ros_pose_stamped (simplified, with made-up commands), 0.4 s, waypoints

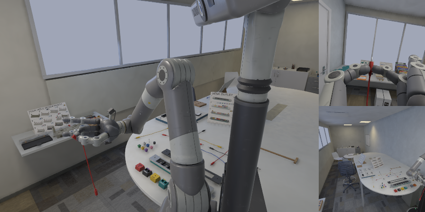R 493 -24 440, 46 87 16, 87 -48 9, 4, tips 0 -17 159, 30 107 171, 0 10 160, -30 94 177. Base. Camera -11 489 798, 30 -89 -35, -95 -31 -2
pose: {position: {x: 0.4932, y: -0.0245, z: 0.4404}, orientation: {x: -0.539, y: -0.359, z: -0.670, w: 0.363}}
gripper: {position: 0.0038}
thumb: {thumb_x: 0.0000, thumb_y: -0.0168, thumb_z: 0.1591}
index: {index_x: 0.0303, index_y: 0.1070, index_z: 0.1710}
middle: {middle_x: 0.0000, middle_y: 0.0103, middle_z: 0.1604}
ring: {ring_x: -0.0303, ring_y: 0.0944, ring_z: 0.1767}
base: {forward: 0.0000, left: 0.0000, turn_left: 0.000}

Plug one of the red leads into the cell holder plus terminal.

pose: {position: {x: 0.4941, y: -0.0244, z: 0.4402}, orientation: {x: -0.540, y: -0.359, z: -0.670, w: 0.363}}
gripper: {position: 0.0000}
thumb: {thumb_x: 0.0000, thumb_y: -0.0088, thumb_z: 0.1541}
index: {index_x: 0.0303, index_y: 0.1073, index_z: 0.1708}
middle: {middle_x: 0.0000, middle_y: -0.0023, middle_z: 0.1519}
ring: {ring_x: -0.0303, ring_y: 0.0943, ring_z: 0.1768}
base: {forward: 0.0625, left: -0.0015, turn_left: -0.054}
